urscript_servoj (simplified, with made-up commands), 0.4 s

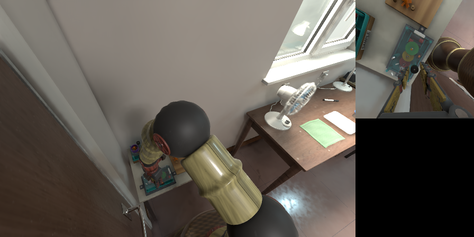R joints -34 11 41 106 -1 22 -100, 395 245 95, 0 -1 -100, -72 -70 1, 32. Torso joints 267. Camera 54 181 977, 66 -12 -74, -17 -99 0
servoj([-0.5916, 0.1912, 0.7193, 1.8504, -0.0098, 0.3841, -1.7431])
rq_move(193)
set_torso([0.267])

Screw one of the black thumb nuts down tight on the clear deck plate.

servoj([-0.5915, 0.1912, 0.7179, 1.8509, -0.0048, 0.3846, -2.2320])
rq_move(230)
